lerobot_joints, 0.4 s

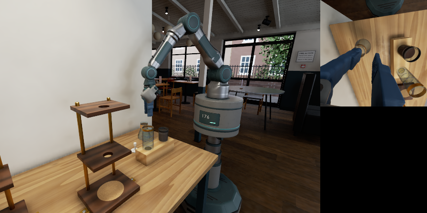R joints 26 40 105 0 37 0, 513 -241 180, -2 1 -100, 45 89 0, 32. Torso joints 236. Camera 1161 359 456, -76 -61 -25, -63 78 1
{"j1.pos": 26.4, "j2.pos": 39.5, "j3.pos": 104.5, "j4.pos": -0.2, "j5.pos": 36.8, "j6.pos": 0.3, "grip.pos": 36, "t1.pos": 235.6}

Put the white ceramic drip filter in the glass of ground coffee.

{"j1.pos": 21.7, "j2.pos": 51.4, "j3.pos": 88.7, "j4.pos": 0.3, "j5.pos": 39.8, "j6.pos": 12.1, "grip.pos": 36, "t1.pos": 235.6}
